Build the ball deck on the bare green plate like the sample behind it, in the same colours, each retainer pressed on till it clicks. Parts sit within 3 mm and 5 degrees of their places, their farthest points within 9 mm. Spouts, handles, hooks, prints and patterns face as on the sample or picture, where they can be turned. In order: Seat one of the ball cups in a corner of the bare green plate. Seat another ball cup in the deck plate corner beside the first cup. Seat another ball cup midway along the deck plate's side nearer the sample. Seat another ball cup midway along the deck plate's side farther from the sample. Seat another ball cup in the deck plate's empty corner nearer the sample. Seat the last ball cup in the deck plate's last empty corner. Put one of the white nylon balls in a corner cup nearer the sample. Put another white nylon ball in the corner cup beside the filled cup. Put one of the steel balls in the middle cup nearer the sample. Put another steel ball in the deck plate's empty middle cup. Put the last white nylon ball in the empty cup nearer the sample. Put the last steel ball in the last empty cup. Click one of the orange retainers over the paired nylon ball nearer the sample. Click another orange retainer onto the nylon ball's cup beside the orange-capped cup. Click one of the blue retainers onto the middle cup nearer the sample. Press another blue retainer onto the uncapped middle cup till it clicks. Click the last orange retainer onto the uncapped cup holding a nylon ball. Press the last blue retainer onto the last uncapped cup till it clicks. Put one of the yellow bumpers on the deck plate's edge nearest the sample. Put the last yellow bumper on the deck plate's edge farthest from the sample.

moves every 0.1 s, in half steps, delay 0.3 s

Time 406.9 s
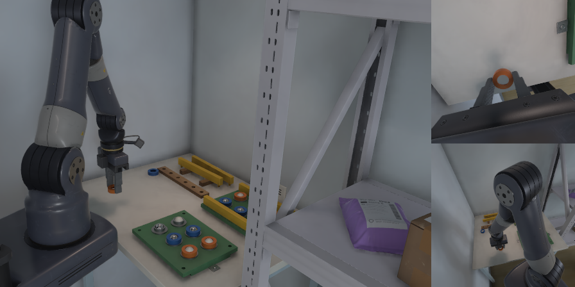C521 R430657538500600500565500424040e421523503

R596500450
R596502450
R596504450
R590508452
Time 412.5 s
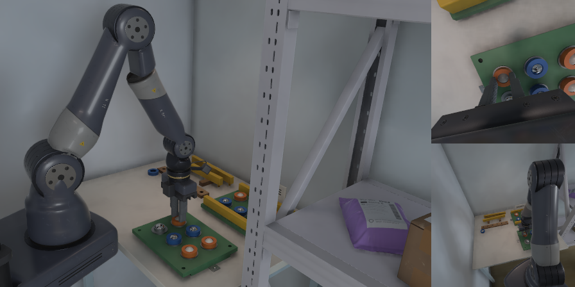C521 R480665512501600500565500424027e451529494

R465486603
R464496604
R464500604
R464500604
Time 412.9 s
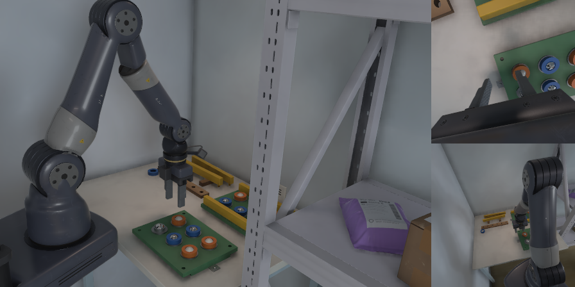C521 R476657523501600500565499424052e443526496

R464500604
R464500604
R464500604
R465500603
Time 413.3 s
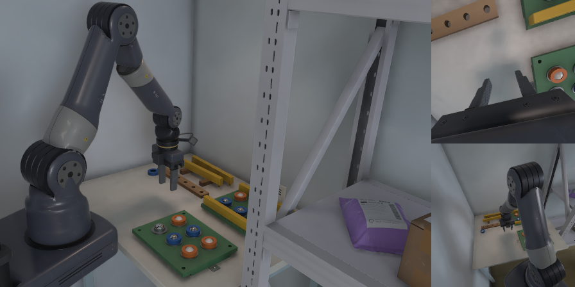C521 R467656548501600499565499424052e439529508

R465500603
R465500603
R465502603
R467508599
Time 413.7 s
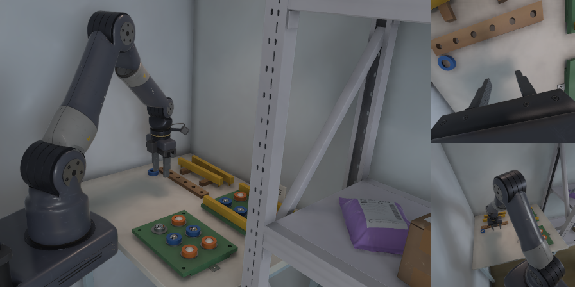C521 R460656572501600499565499424052e436535520

R469524590
R474540573
R486538543
R496526515
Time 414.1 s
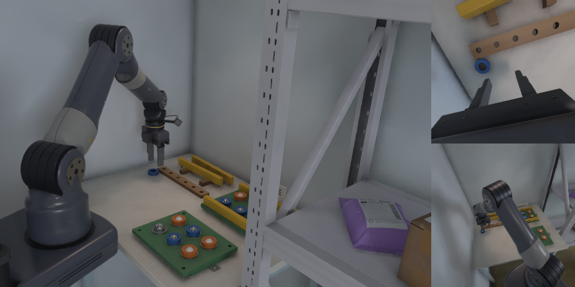C521 R452657595501600499565499424052e432545532

R500512500
hold
hold
hold
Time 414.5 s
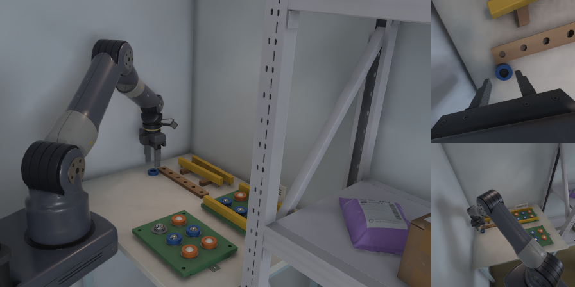C521 R448665605501600499565499424052e431555540

hold
hold
R502496496
hold
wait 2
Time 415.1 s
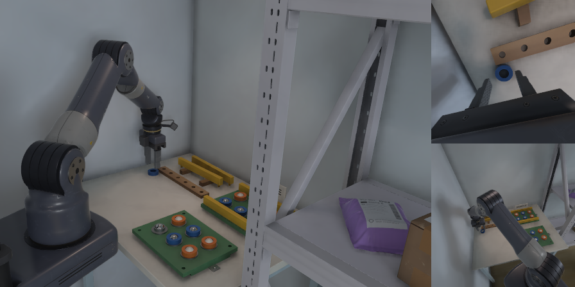C521 R448665605501600500565499424052e431555540

R499520496
R501538494
R502538496
R502524499
hold
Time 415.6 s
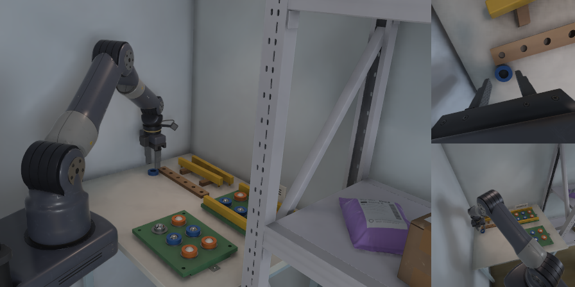C521 R448665605501600500565499424052e431556541

R499502498
hold
hold
R501498497501500502460
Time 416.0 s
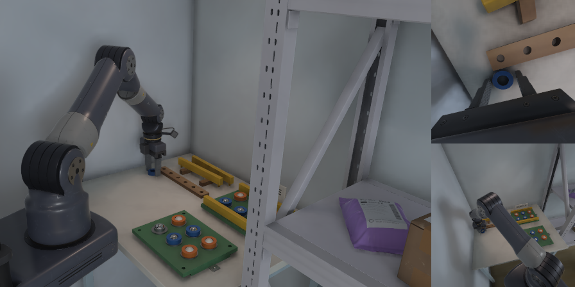C521 R449673605501600500565499424052e432559543

R501498497501500502460
R501498497500500500460
R501498497500500500461
R501492497
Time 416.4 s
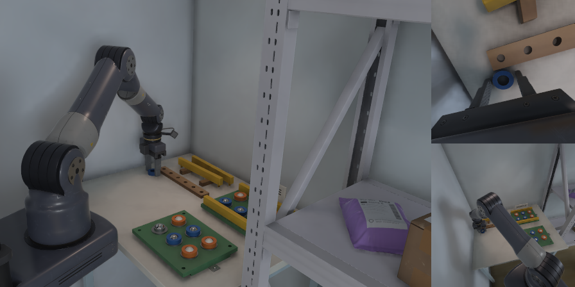C521 R448673605501600500565499424051e432559543

R501468494
R501442487
R507432459
R513438429
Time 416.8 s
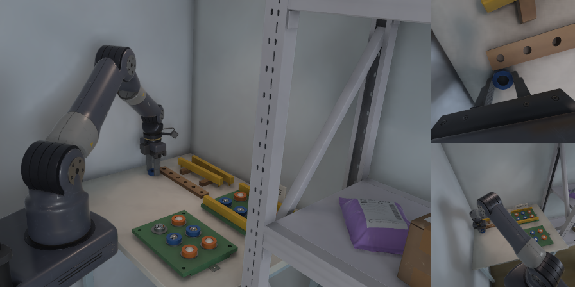C521 R449673605500600500565500424039e432559543

R517458407
R519478396
R519492391
R519498391
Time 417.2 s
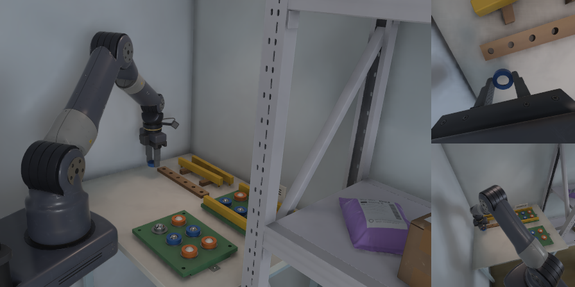C521 R450660597500600500565500424039e432547534

R519500391
R520498393
R519498391
R520500393
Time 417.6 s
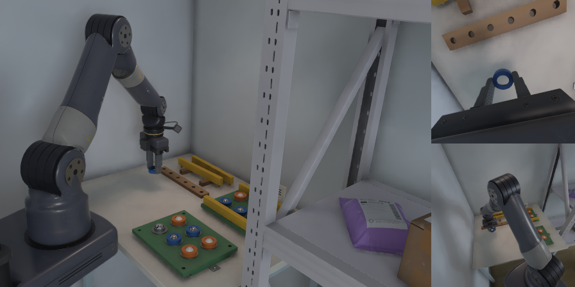C521 R454657576500600501565500424039e433536521

R520500390
R520498393
R520498393
R520500393
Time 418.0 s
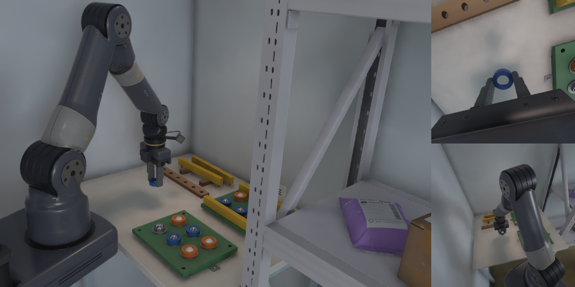C521 R458657550500600501565501424039e435528509

R519500391
R518502394
R518508401
R516514412
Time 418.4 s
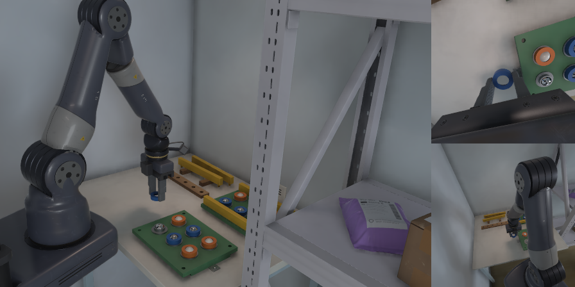C521 R462657529500600501565501424039e437524497

R512516442
R507516474
R504510492
R501504497499500498500
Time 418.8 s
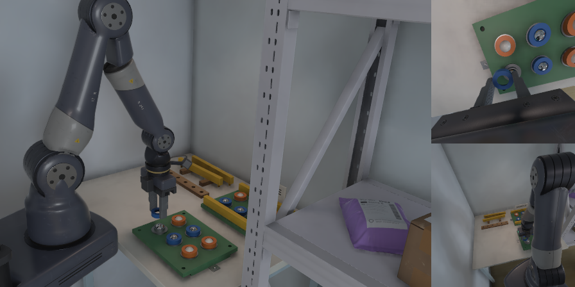C521 R466659505500600501565501424039e441522487

hold
hold
hold
hold
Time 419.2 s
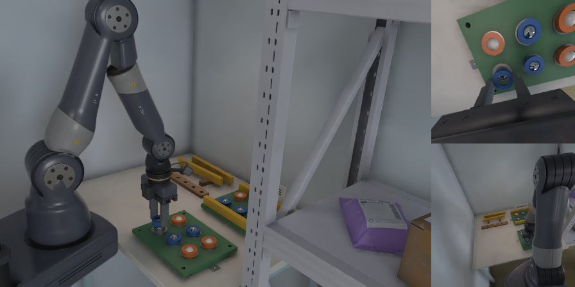C521 R467661501500600500565500424039e443523487

R501500502
hold
R501500502
hold
hold
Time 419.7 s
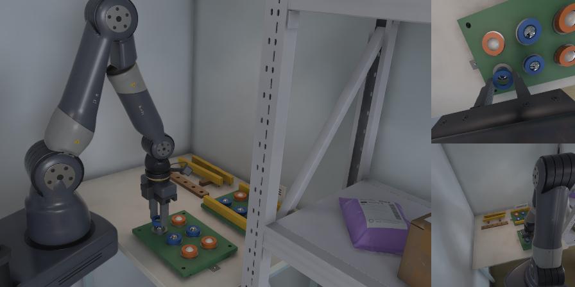C521 R467661502501600500565500424039e443523487

hold
R499510498509500492500
R499518498517500482500
R499514498512500485500
R499508498
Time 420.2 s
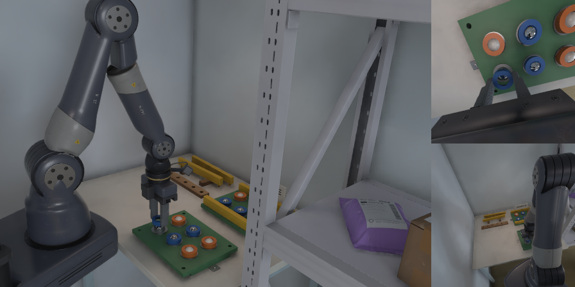C521 R467661502501600500565500424039e443523487

R501506502
R503506501496500505500
R501508502491500511500
R500510500487500516500
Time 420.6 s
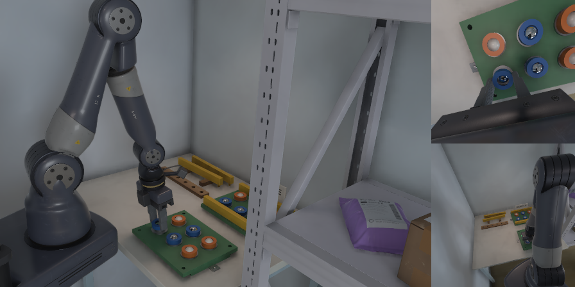C521 R467664502510599508565500424039e445524488

R500508500491500511500
R500502500496500505500
R500500500
hold
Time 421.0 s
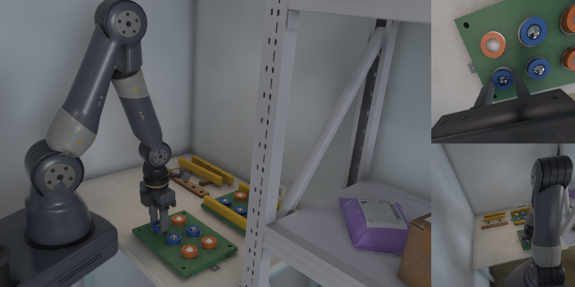C521 R467666502502600502565500424039e448526490

hold
hold
R500500500500500500510
R500500500500500500506
hold
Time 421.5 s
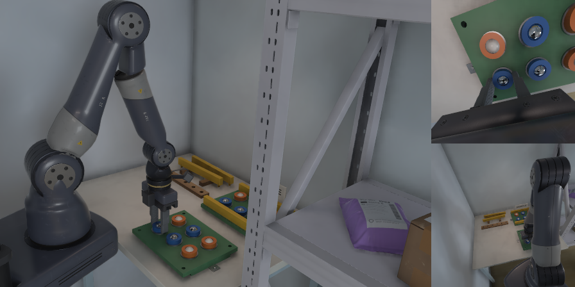C521 R467667502500600500565500424039e449526491

hold
R499494498
R499482498
R499480498
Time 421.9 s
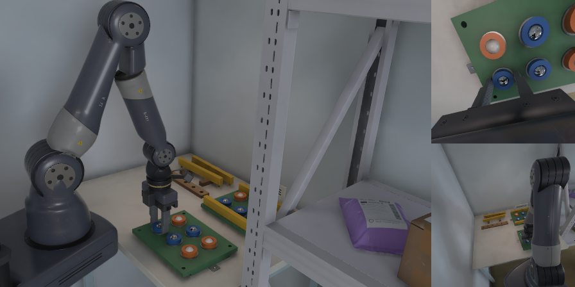C521 R467667502500600500565500424045e449526491

hold
hold
hold
R500498500500500500482
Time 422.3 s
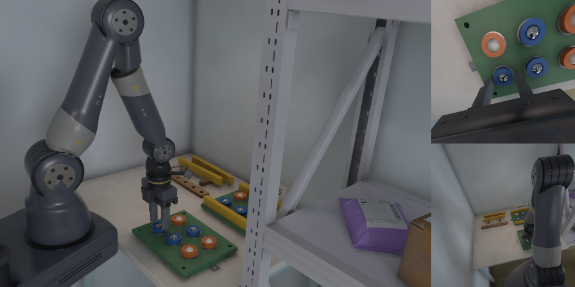C521 R467664502500600500565500424045e446525489

hold
hold
hold
R500508500
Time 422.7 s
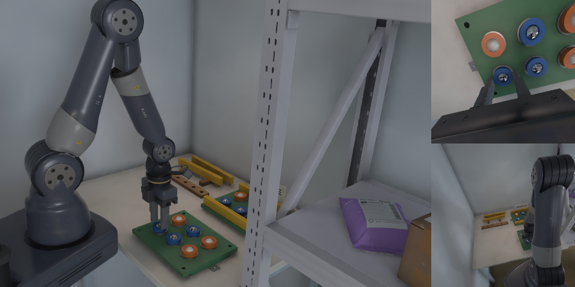C521 R467664502500600500565500424040e446524489

R500520500
R502524499
R500528500
R500532500
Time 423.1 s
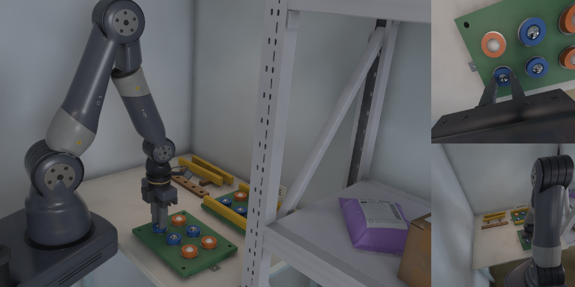C521 R467664502500600500565500424027e447525489

hold
R500524500
R503500501
hold
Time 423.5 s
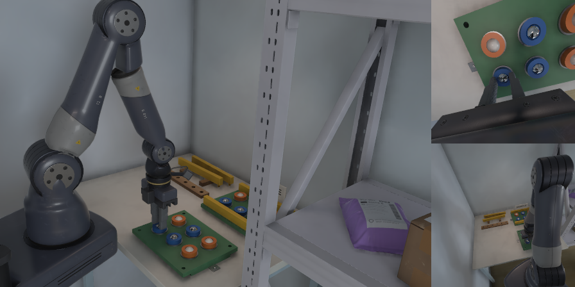C521 R467665502500600500565500424027e447525490

hold
hold
hold
R501482504
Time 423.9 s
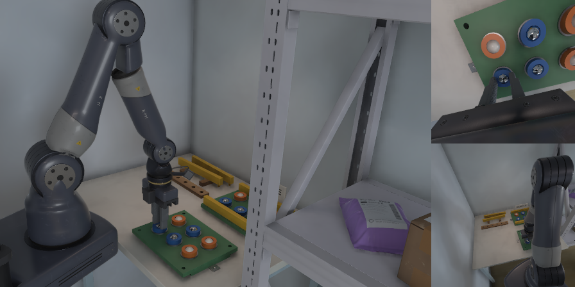C521 R467665502500600500565500424027e447525489

R503464512500498500500
R511456534500490500500
R518460553500480500500
R522470569500470500500
R526484574500464500500
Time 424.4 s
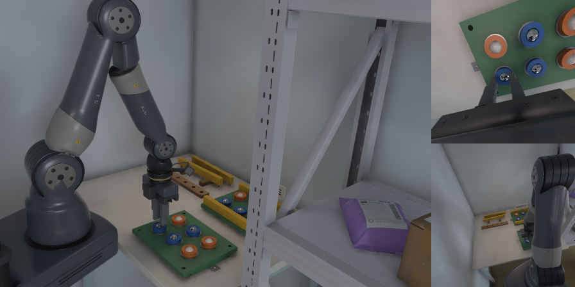C521 R468662503500600500565500424027e443523487

R527492576500462500500
R525498577502462499500
R526500579502462499500
R526500579500462500500
